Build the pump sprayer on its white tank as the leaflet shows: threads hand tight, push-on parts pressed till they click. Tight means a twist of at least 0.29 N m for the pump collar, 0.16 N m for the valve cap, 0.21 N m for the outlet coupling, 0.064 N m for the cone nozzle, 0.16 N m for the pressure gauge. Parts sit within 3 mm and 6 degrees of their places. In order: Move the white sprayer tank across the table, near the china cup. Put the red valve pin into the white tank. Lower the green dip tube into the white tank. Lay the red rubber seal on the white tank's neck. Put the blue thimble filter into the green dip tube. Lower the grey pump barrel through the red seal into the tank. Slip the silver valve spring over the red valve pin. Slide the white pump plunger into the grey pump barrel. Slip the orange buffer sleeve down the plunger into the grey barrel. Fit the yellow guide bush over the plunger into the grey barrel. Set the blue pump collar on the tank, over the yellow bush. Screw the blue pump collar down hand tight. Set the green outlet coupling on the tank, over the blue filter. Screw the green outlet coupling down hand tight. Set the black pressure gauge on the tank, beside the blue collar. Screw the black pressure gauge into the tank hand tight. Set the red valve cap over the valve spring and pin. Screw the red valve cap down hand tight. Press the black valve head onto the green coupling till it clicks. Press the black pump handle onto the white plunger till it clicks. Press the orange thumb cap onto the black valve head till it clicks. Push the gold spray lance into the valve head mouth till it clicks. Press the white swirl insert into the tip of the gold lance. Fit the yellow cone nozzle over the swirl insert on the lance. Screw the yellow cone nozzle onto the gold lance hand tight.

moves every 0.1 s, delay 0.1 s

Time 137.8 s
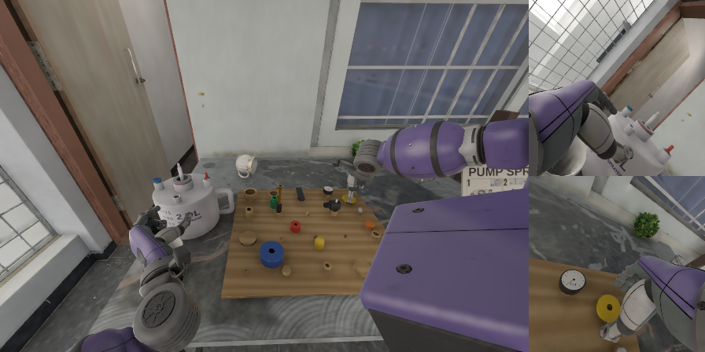C531 R578598382500600500547500588067t515506624i524589626m506587626r490540566e599517300 L444571328507514599598519491041t515492625i515414626m506456575r490460566e422580220 E452531

R500508500t500504500i500497500m500495500
R500505500t500504500i500497500m500495500
Rt500504500i500497500m500495500
Rt500504500i500497500m500495500
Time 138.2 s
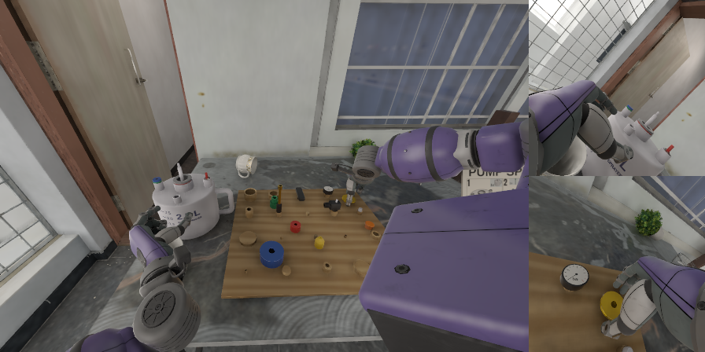C531 R578601382500600500547500588059t515510624i524586626m506582626r490540566e599518301 L444571328507514599598519491041t515492625i515414626m506456575r490460566e422580220 E452531

Rt500504500i500497500m500495500
Rt500504500i500496500m500494500
Rt500504500i500496500m500495500
Rt500504500i500496500m500494500
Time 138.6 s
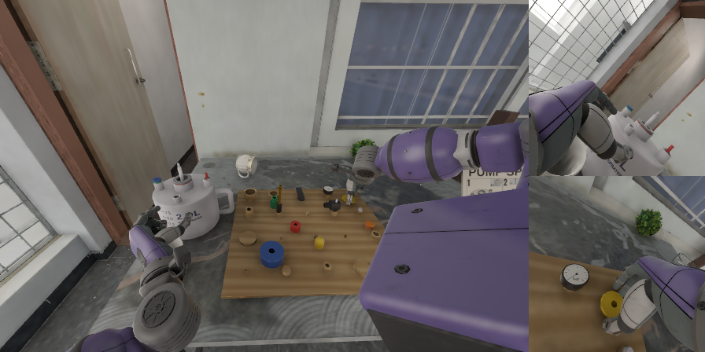C531 R578601382500600500547500588047t515516624i524582626m506574626r490540566e599518301 L444571328507514599598519491041t515492625i515414626m506456575r490460566e422580220 E452531

Rt500499500i500495500m500497500
Ri500495500m500500499
Ri500494500
Ri500494500
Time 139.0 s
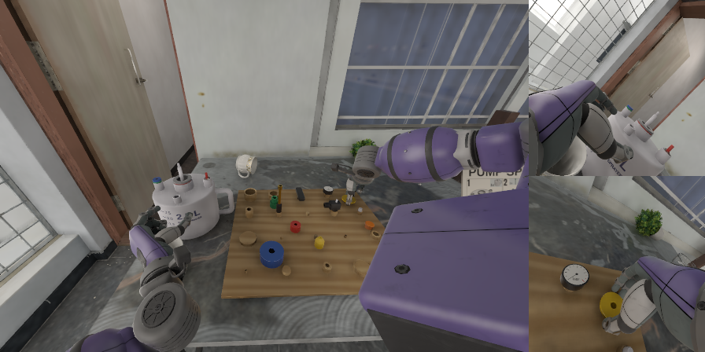C531 R578600382500600500547500588044t515515624i524576626m506573625r490540566e599518301 L444571328507514599598519491041t515492625i515414626m506456575r490460566e422580220 E452531

Ri500493500
R500499500t500504500i500498499m500499500
R499494500t500511499i500497499m500497500r500500498
R497488501t501517498i499495499m500494499r500500497
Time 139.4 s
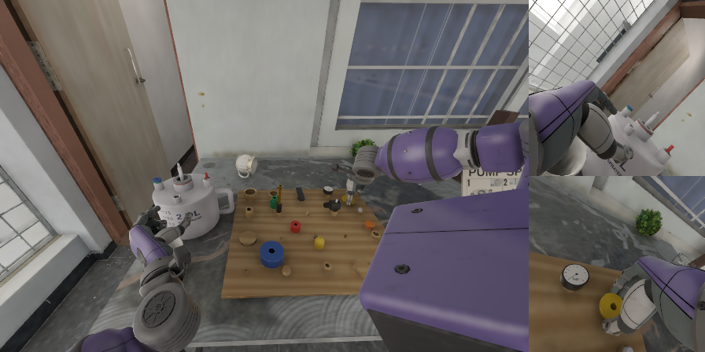C531 R578600382500600500547500588043t515515625i524572626m506572625r490540566e599517300 L444571328507514599598519491041t515492625i515414626m506456575r490460566e422580220 E452531

R492481501500499500500i499492498
R486476501499497500500t501515498i499489498m500492498r500500497
R474474501499495500500r500500497
R463474502500494500500
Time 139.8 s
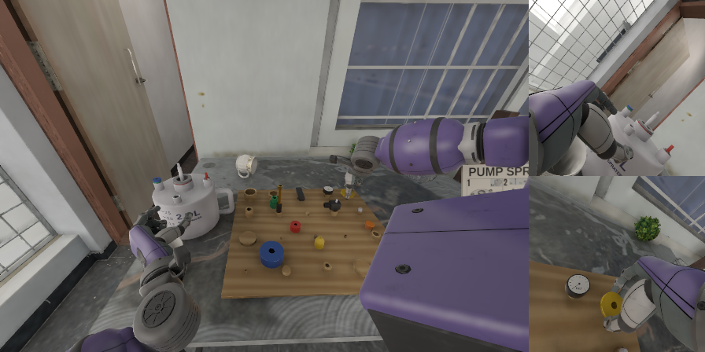C531 R574592382500600500545500589040t515517625i524572625m506572625r490540563e599516300 L444571328507514599598519491041t515492625i515414626m506456575r490460566e422580220 E452531

R456477503500492500500t502516497i499491498r500500497
R452482502500491500500
R451483501500492500500
R451484500500492500500r500501498
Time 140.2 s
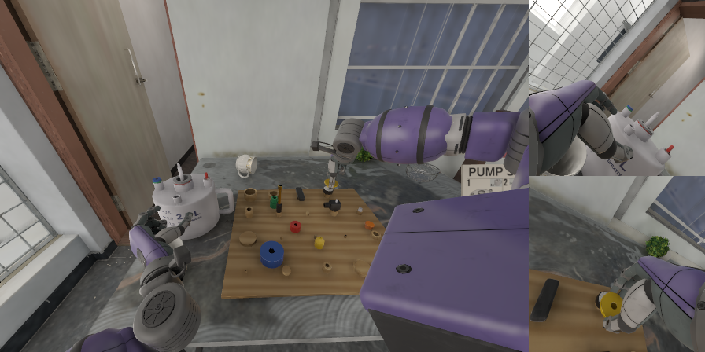C531 R553581383500600500533500595039t515517625i525571626m507571625r490541559e595520306 L444571328506514599598519491041t515492625i515414626m506456575r490460566e422580220 E452531

R452484499500491500500
R452484498500491500500
R451484497500492501500i498491498r500501499
R451484497500492500500
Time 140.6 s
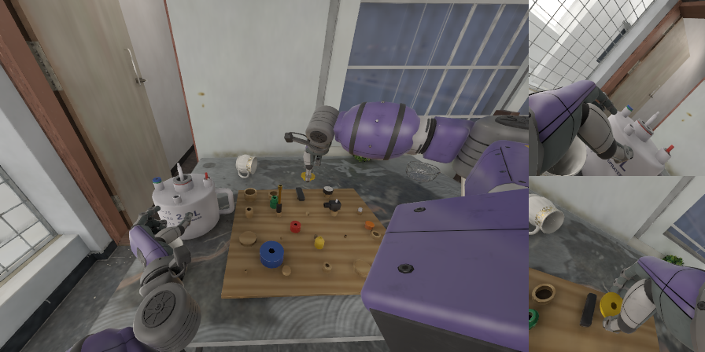C531 R534575383501600500521500598039t516517625i525571626m507571625r490542557e590526313 L444571328506514599598519491041t515492625i515414626m506456575r490460566e422580220 E452531

R452484496500491500500
R452484494500491500500e468518521
R451484493500491500500
R452484493500492500500
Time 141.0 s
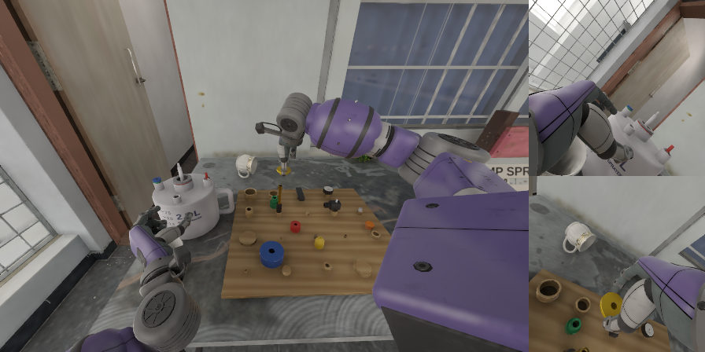C531 R512568380500600500508500600039t516517625i524572626m507571625r490542557e576536323 L444571328506514599598519491041t515492625i515414626m506456575r490460566e422580220 E452531

R451484492500491500500
R452484491500491500500
R453484490500492500500
R453484489500492500500
